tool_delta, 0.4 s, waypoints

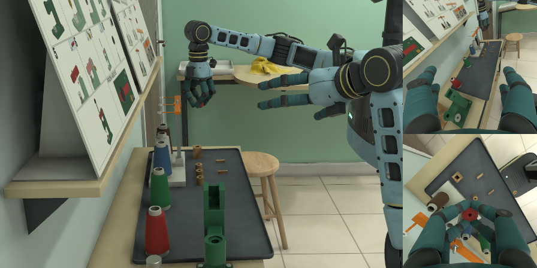R -15 401 1462, -1 100 -1, 81 0 -58, 0, tips 20 -6 130, 19 8 130, -19 8 130, -19 -7 130. L 168 238 866, -50 42 75, 86 29 41, 112, tips 19 66 131, 19 -66 131, -19 -66 131, -19 66 131. Base. Camera 621, -1 33 94, 100 2 0

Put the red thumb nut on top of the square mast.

R434471448500501434500t499505498i500490495m500491496r500510495 L500500500500500500500t500500500r500500500 B500500500
